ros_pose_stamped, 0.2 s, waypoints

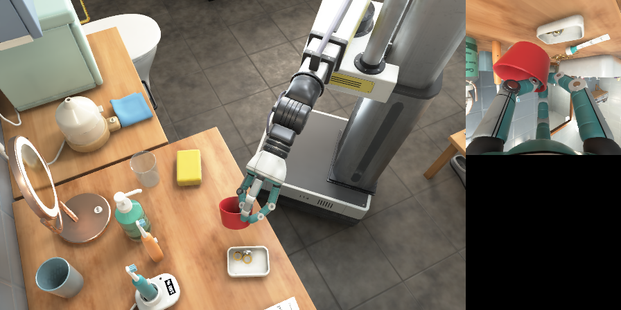R 138 736 123, 12 87 -47, -83 35 43, 6, tips 0 -6 145, 12 6 147, -12 6 147. Camera 53 1050 901, 19 -49 -85, -94 -34 0
pose: {position: {x: 0.1384, y: 0.7361, z: 0.1233}, orientation: {x: -0.382, y: 0.768, z: 0.425, w: 0.289}}
gripper: {position: 0.0063}
thumb: {thumb_x: 0.0000, thumb_y: -0.0064, thumb_z: 0.1452}
index: {index_x: 0.0120, index_y: 0.0064, index_z: 0.1471}
middle: {middle_x: -0.0119, middle_y: 0.0062, middle_z: 0.1472}

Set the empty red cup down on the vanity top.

pose: {position: {x: 0.1481, y: 0.7176, z: 0.0880}, orientation: {x: -0.494, y: 0.752, z: 0.329, w: 0.286}}
gripper: {position: 0.0000}
thumb: {thumb_x: 0.0000, thumb_y: 0.0038, thumb_z: 0.1396}
index: {index_x: 0.0069, index_y: -0.0007, index_z: 0.1433}
middle: {middle_x: -0.0073, middle_y: -0.0004, middle_z: 0.1441}
